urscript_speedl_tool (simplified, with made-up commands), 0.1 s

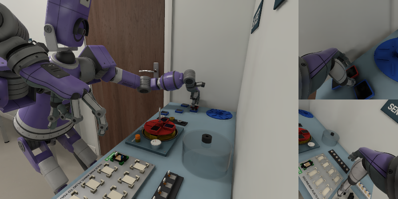R -159 159 307, 0 100 1, 99 0 -15, 96, tips 15 -12 123, 24 105 124, 6 106 125, -10 40 67. L 296 364 989, 0 100 0, -52 0 -85, 50, tips 15 -14 125, 23 -80 126, 7 -78 126, -10 -40 66. Base. Camera 1193, -1 31 95, 100 2 0

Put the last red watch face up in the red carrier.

right: speedl(in_tool([0.000, 0.000, 0.000, 0.00, 0.00, 0.00]), a=5)
right: rq_move(0)
right: set_thumb([0.000, 0.000, 0.000])
right: set_index([0.000, 0.000, 0.000])
right: set_middle([0.000, 0.000, 0.000])
right: set_ring([0.000, 0.000, 0.000])
left: speedl(in_tool([-0.001, 0.000, 0.035, 0.00, 0.00, 0.00]), a=5)
left: rq_move(142)
left: set_thumb([0.001, -0.017, -0.005])
left: set_index([0.000, 0.020, 0.000])
left: set_middle([0.000, 0.024, 0.000])
left: set_ring([0.000, 0.000, 0.000])
set_base([0.000, 0.000, 0.00])
